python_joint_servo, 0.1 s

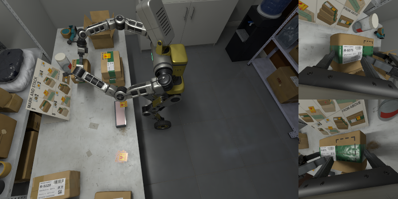R joints 100 21 -103 49 123 -62 13, 654 -97 216, 27 48 -83, 21 -88 -43, 94. L joints 71 6 -32 56 58 -83 28, 646 23 218, 32 -56 -77, -13 -83 54, 81. Torso joints 339. Base. Camera 222 758 1138, -7 -47 -88, -100 8 3
right.servo_j([1.751, 0.363, -1.798, 0.857, 2.152, -1.081, 0.234])
right.gripper.move(0.094)
left.servo_j([1.233, 0.098, -0.561, 0.973, 1.012, -1.453, 0.482])
left.gripper.move(0.081)
torso.move(0.339)
base.move(0.000, 0.000, 0.000)

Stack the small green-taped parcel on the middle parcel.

right.servo_j([1.840, 0.399, -1.772, 0.920, 2.176, -1.146, 0.281])
right.gripper.move(0.092)
left.servo_j([1.297, 0.090, -0.537, 1.035, 1.041, -1.532, 0.555])
left.gripper.move(0.078)
